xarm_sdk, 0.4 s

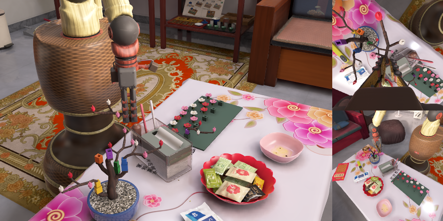R 512 -344 273, -2 2 -100, -60 80 3, 12. Base. Camera 1082 -1112 855, -42 75 -51, 87 49 -1
arm.set_servo_cartesian([511.9, -343.8, 273.1, 178.5, -0.3, -143.0])
arm.set_gripper_position(78)
base.move(0.0, 0.0, 0.0)

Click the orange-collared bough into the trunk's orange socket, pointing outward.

arm.set_servo_cartesian([502.6, -407.1, 286.2, 179.1, -0.4, -159.9])
arm.set_gripper_position(2)
base.move(-0.1, 0.1, 0.0)
